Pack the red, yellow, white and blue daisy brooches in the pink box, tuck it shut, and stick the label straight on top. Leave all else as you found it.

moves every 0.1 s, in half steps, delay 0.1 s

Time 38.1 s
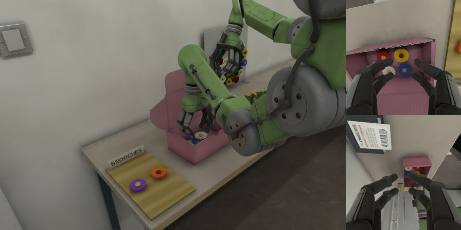C527 R544577489463587468564500424023t518481646i518520646m482520646r482480646e603537442 L513606436502599511409507460037t519527646i518474646m482473646r482526647e540568361

L451434460521562499500t500499500i500501500m500501500r500498500
L448436459521562499500t500495500i500505500m500505500r500495500
L448440459521560499500
L447440465521562499500t500499500i500501500m500501500r500499500
L442442473521562499500t500495498i500507498m500507498r500493498
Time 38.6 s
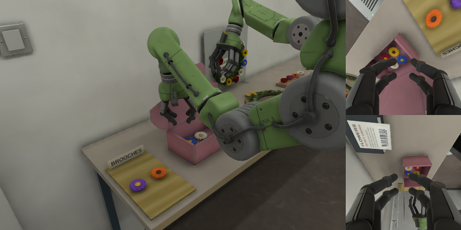C527 R543577489463587468564500424023t518481646i518520646m482520646r482480646e603537442 L501591428513596525401511510027t519521647i518478646m482478647r482521647e534564356

L434444482522562498500t500499500i500501500m500502500r500499500
L428450491523560499500t500495499i500505499m500505499r500495499
L422462504522556500500t500493498i500508497m500508497r500492497
L420474515519550500500t500501501i500499501m500499501r500502501
Re499502503 L431486522514538500500t500503501e433442533
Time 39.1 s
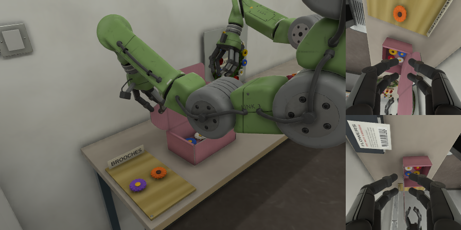C527 R543577489463588469564500423023t518481646i518520646m482520646r482480646e603537442 L484577425530590532421505561016t519516645i518484645m482484645r482516645e519550358

L453496523510524501500
L478500514504512502500
hold
L503500498501500502500m500499500
hold
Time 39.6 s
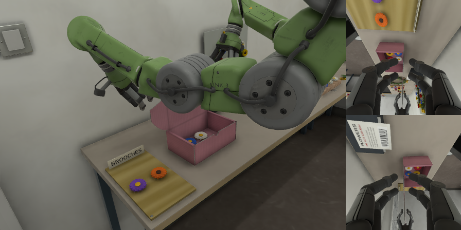C527 R543577489463588469564500424023t518481646i518520646m482520646r482480646e603537442 L473576429537587531435501576022t519519647i518481647m482481647r482519647e509541363

L502500499
R499500498
R496510493 L509510506
R489522486 L517522513
R483534480 L527534521
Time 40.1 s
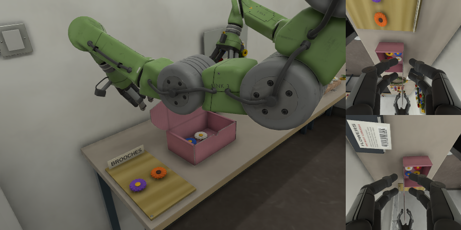C527 R543577489463588469564500424023t518481646i518520646m482520646r482480646e603537442 L473577430537587532435500576022t519519647i518481647m482481647r482519647e509542364

R479538478t500502500i500498500m500498500r500502500 L531540526t500497500i500503500m500503500r500497500
R479538478t500504500i500495500m500495500r500505500 L529540524500502500500t500495500i500505500m500505500r500494500
R483532480501500502500 L527534521i500505500m500505500
R488524484t500504500i500495500m500495500r500505500 L520524513t500495500i500505500m500506500r500494500
R492514491t500504500i500495500m500495500r500505500 L514516508t500495500i500505500m500506500r500494500
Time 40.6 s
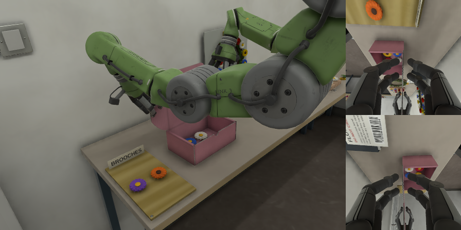C527 R537588484463587469565500424015t518484646i518516646m482516646r482484646e601544438 L481587436538587531436501577013t519514646i518485647m482485647r482515647e513549366

R497506495t500504500i500495500m500495500r500505500 L507506503t500495500i500505500m500506500r500494500
R501500497t500504500i500495500m500495500r500505500 Lt500495500i500505500m500506500r500494500
Rt500504500i500495500m500495500r500505500 Lt500495500i500506500m500506500r500494500
Rt500504500i500495500m500495500r500505500 Lt500495500i500506500m500506500
R503498498500502500500t500504500i500495500m500495500r500505500 L502498496501498502500t500498499i500504498m500505498r500495498
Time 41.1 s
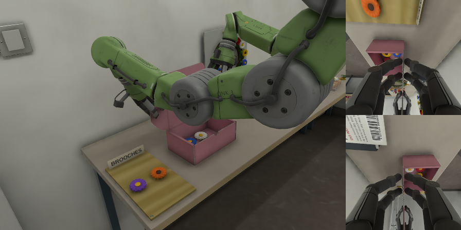C527 R536589483463587469565500424002t518491646i518509647m482509647r482491647e601545438 L482589437538587531436500577001t519508647i518491647m482491648r482508648e514549366

R506498491500514500500t500502500i500499500m500499500r500500499 L507498493500486500500t500495496i500510494m500510494r500490494
R510498486500528500500t500503498i500494497m500494497r500506497 L511498488500472500500t500491494i500515491m500516491r500484491
R513500480500540500500t500507496i500489494m500488494r500512494 L516498485500460500500t500490495i500514493
R514498477501548502500t500510495i500485493m500484492r500516493 L521498482500452500500i500512495r500486493
R513498473501556502500i500487493r500514493 L526498481500444500500
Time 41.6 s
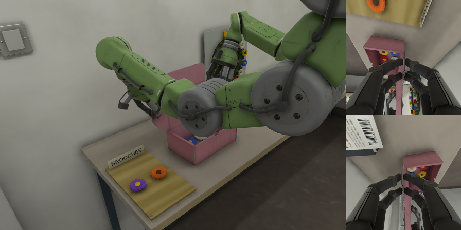C527 R538589481457588478546500411000t518491646i518506646m482508647r482493646e607553429 L484589435529587539420500561000t519508646i518494646m482492647r482506646e521557359

R511500469499562503500i500488495r500513494 L530498483503438501500i500511495
R508502464499568503500i500489495 L534498486503430501500
R503500460499574503500 L537500488503426501500
R501502457500578504500 L542502492506422501500
R497504454503580508500 L544504495510420501500
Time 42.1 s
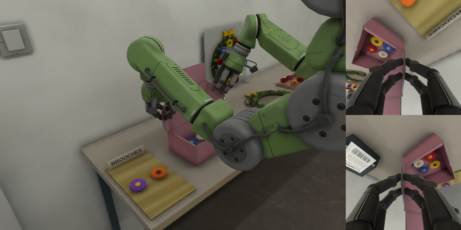C527 R540589473451587508487502401000t518491646i518505646m482507646r482493646e616564409 L491589432500587550400498504000t519508646i518494646m482493646r482507646e539569347

R496508453507580515500 L547508496517420504500
R496514453512576519500 L547512496521424508500
R500520455516566525500 L545518493528434511500
R504526457520552532500 L543524489536448515500
R510534460529536538500 L537530484541464524500
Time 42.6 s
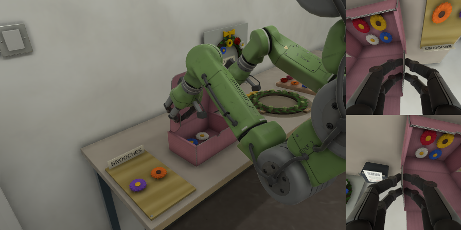C527 R540592463455576548429502430000t518492646i518506646m482507646r482493646e630572392 L501592430461576552419498441000t519508646i518494646m482493646r482507646e554576330

R516538466535520540500 L531536478543480527500
R518540472537508536500 L524538478543492530500
R515540479536500531500t500508496i500492496m500489494r500510495 L519538481538500530500
R511538484532496525500t500503499i500497499m500496499r500503499 L514536484531504526500
R509532487525494517500t500499500i500501500m500501500r500499500 L510532489523506521500
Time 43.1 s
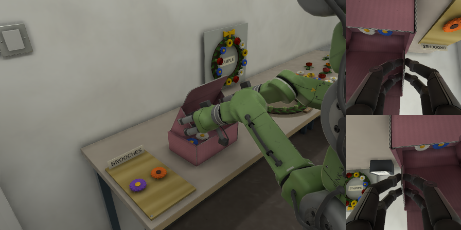C527 R544600457444542572420497440000t518492646i518506646m482507646r482493646e651575384 L507599426439542567427502432000t519508646i518494646m482493646r482507646e559577307

R503520493515496509500t500498500i500501500r500499500 L506520494513504513500
Rt500498500i500502500m500502500r500499500
R500502500t500498500i500502500m500503500r500499500
Rt500495500i500507500m500507500r500495499
Rt500494500i500507500r500494499
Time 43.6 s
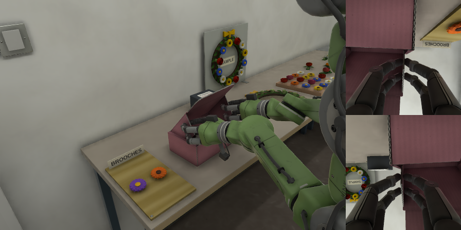C527 R544602455440532574422498438005t518488647i518508646m482510647r482489647e654575384 L508602425438532571425502434000t519507646i518493646m482493646r482507646e559577304

Rt500494499i500506500m500505500r500493499
Rt500498500r500497500
R506498494t500501500i500502500
R519488481
R532478468502498499500
